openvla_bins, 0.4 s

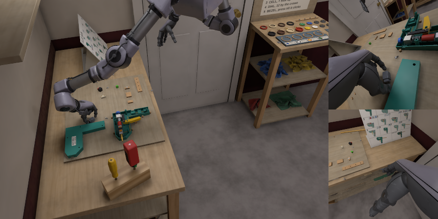R 17 -411 1614, 13 98 14, -81 3 58, 96, tips 15 -12 123, 26 105 124, 5 106 125, -16 106 122, -40 102 103. L -385 46 1370, 5 72 69, -42 64 -64, 26, tips 15 -18 124, 23 -75 126, 5 -44 75, -11 -40 66, -27 -38 60. Base. Camera 1846, -4 -73 -68

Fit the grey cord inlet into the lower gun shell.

128 128 128 128 128 128 255 128 128 128 128 128 128 128 128 128 128 128 128 128 128 128 128 128 128 128 128 128 45 128 123 128 127 134 128 128 128 128 128 128 128 128 128 128 128 128 128
